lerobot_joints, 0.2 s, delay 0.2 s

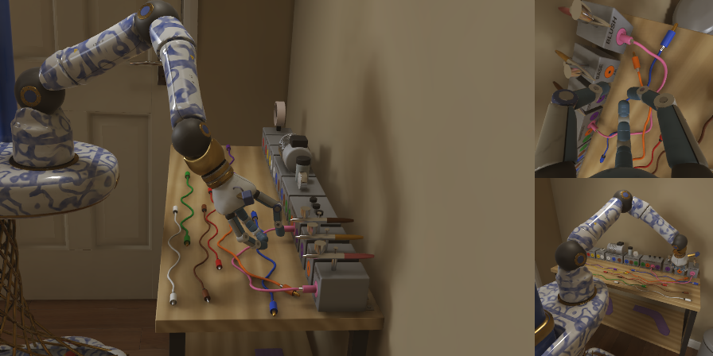R joints 11 54 -48 97 -83 -51 -101, 561 -366 101, 60 -8 -80, -78 13 -61, 24, tips 0 -32 147, 12 7 147, -12 7 147. Torso joints 532. Base. Camera 405 -1501 660, 13 93 -35, 99 -11 6
{"j1.pos": 11.2, "j2.pos": 53.6, "j3.pos": -48.3, "j4.pos": 97.1, "j5.pos": -83.0, "j6.pos": -50.7, "j7.pos": -101.2, "grip.pos": 17, "thumb_x.pos": 0.0, "thumb_y.pos": -32.2, "thumb_z.pos": 146.9, "index_x.pos": 12.2, "index_y.pos": 7.0, "index_z.pos": 146.6, "middle_x.pos": -12.0, "middle_y.pos": 6.9, "middle_z.pos": 146.6, "t1.pos": 532.1, "forward.pos": 0.0, "left.pos": 0.0, "turn_left.pos": 0.0}

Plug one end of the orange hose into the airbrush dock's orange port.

{"j1.pos": 5.4, "j2.pos": 53.9, "j3.pos": -46.4, "j4.pos": 105.6, "j5.pos": -61.0, "j6.pos": -38.5, "j7.pos": -105.5, "grip.pos": 17, "thumb_x.pos": 0.0, "thumb_y.pos": -32.8, "thumb_z.pos": 147.4, "index_x.pos": 12.1, "index_y.pos": 6.7, "index_z.pos": 146.4, "middle_x.pos": -12.7, "middle_y.pos": 7.4, "middle_z.pos": 146.9, "t1.pos": 532.1, "forward.pos": 0.0, "left.pos": 0.0, "turn_left.pos": 0.0}
